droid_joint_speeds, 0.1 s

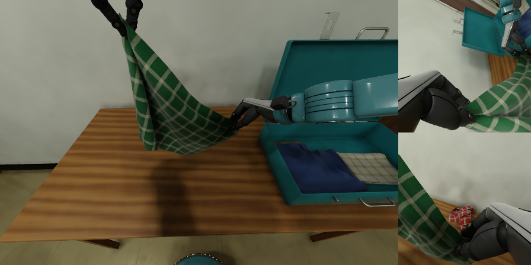R joints 142 48 -139 128 54 -20 112, 476 -96 267, -5 60 -80, 99 11 2, 0, tips 14 40 125, 21 51 126, 3 49 126. L joints 110 33 -43 106 78 -100 5, 489 134 509, 42 14 -90, -55 83 -13, 0, tips 14 -40 125, 21 -51 126, 4 -50 125. Torso joints 263. Base. Head 0 46. Camera 167 0 559, 70 0 -72, 0 -100 0

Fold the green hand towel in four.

[0.39, -0.13, -0.24, -0.04, 0.75, -0.10, -0.77, 1.00, 0.000, 0.000, 0.000, 0.000, 0.000, 0.000, 0.000, 0.000, 0.000, -0.13, 0.22, -0.13, 0.26, -0.05, 0.01, 0.60, 1.00, 0.000, 0.000, 0.000, 0.000, 0.000, 0.000, 0.000, 0.000, 0.000, 0.003, 0.000, 0.000, 0.00, 0.00, 0.00]
